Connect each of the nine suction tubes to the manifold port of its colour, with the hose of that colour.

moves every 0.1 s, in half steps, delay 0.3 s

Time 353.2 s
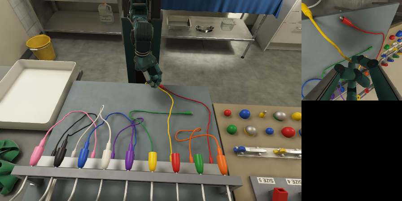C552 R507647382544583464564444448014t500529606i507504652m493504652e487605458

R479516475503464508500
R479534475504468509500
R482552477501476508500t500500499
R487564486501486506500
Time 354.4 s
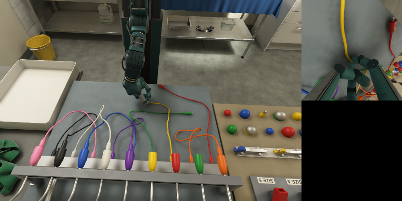C552 R498666373546588490586453482014t500530607i507504652m493504652e488605441

R499480496500496502500t500500499
R500460490500492502500
R501444482501486504500
R499436474501478504500t500500501
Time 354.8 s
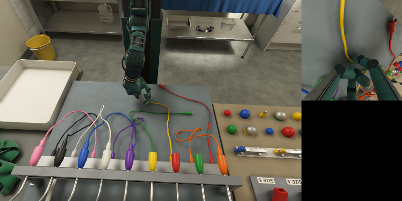C552 R498666373546588490586453481014t500529607i507504652m493504652e488605441

R497440472501470506500t500500501
R497448470501466506500
R497466472499466506500
R496486476499466504500
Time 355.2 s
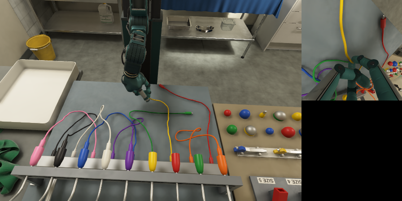C552 R498654370544590495589455491014t500529606i507504652m493504652e488605436

R496504480499466504500
R497520482499466504500t500500499
R495536487499468504500
R496548489498470502500
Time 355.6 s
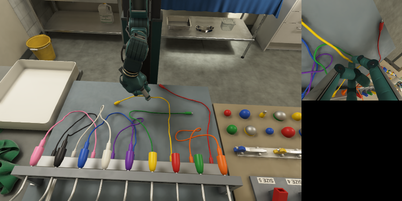C552 R497647364540591506590459515014t500529607i507504652m493504652e489603427

R497558494500476498500
R496562499501484496500t500500501
R496546503
R496524503500498498500
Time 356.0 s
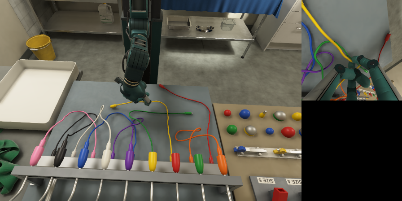C552 R496654361535592515585462537014t500529606i507504652m493504652e489602424

R498510502
hold
hold
Rt500500499
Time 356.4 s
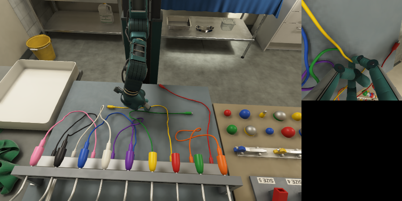C552 R495664361536591519581459543014t500530607i507504652m493504652e489602424

hold
Ri501500497m490506501
Ri510506499m487508501
Rt500500501i512507500
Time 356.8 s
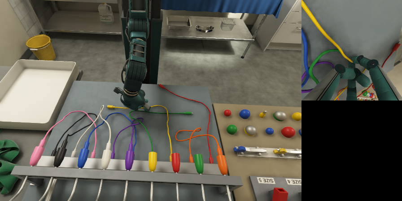C552 R495664361536591519581459543014t500529607i507504652m493504652e488602424

hold
Ri507504501
hold
hold
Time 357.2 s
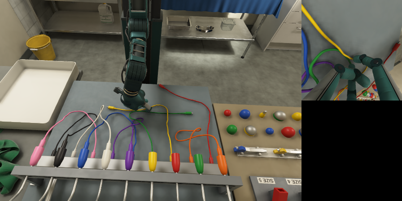C552 R495664361536591519581459543027t500530606i514508651m482510652e489602424

hold
hold
hold
hold
hold
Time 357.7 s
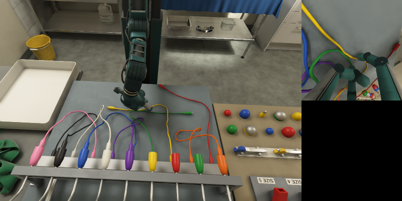C552 R495664361536591519581459543035t500530607i520512652m480512653e489602424

R494478503502516498500
R487458505501532496500
R481460508501546496500
R478470512501558494500
R478478512501564492500
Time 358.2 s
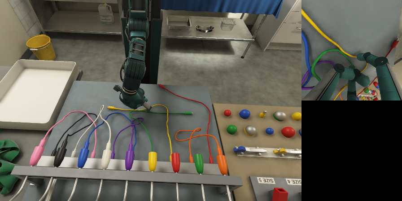C552 R494661362538591516584458536034t500529607i520512652m480512653e488602424

R477484510501564492500
R479488510501564492500
R479490510499564492500
R479492510499564494500
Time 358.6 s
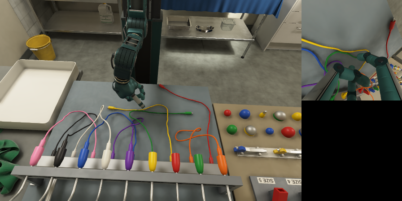C552 R490655363546589497589454497035t500530607i520512652m480512653e487604429

R481494510497564494500
R483496509495564495500
R483498509495564495500
R483498507497564496500
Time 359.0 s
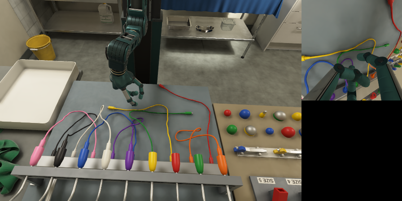C552 R485652365544586473574449457035t500530607i520512652m480512653e486605435

R485500505497566496500
R484500503496566499500
R484502503496566499500
R484502501496566499500
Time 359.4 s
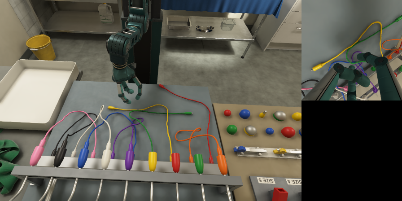C552 R481652366528584453544445429035t500529607i520512652m480512653e487606443

R484500501498564500500
R486498499498564500500
R486500499498566500500
R485500497500566500500
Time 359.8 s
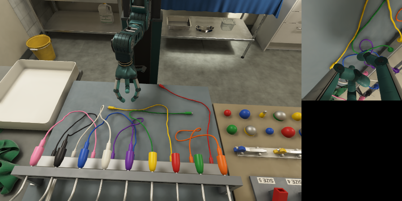C552 R477652366501582442504442418035t500530607i520512652m480512653e489606449

R485498495502566500500
R482498493502566498500
R482500493500566498500
R482500493500566498500
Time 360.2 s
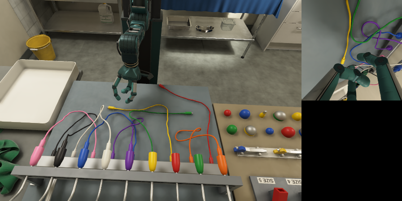C552 R473652366473582449465442426034t500529607i520512652m480512653e489606448

R482500493502564498500
R480502491502564498500
R480502491500566498500
R480506491500566498500
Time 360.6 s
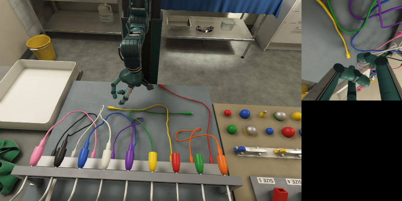C552 R469652365453582468433443452035t500530607i520512652m480512653e488605441

R480510491499564496500
R480514491500554498500
R484518493500542498500
R491514498498524498500
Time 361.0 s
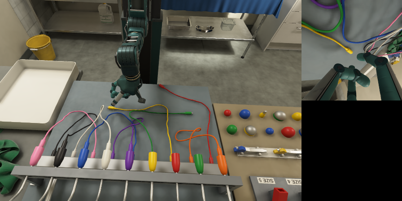C552 R464653364445583494417445490034t500529607i520512652m480512653e487604432

R498504500
hold
hold
R500518500500500500500
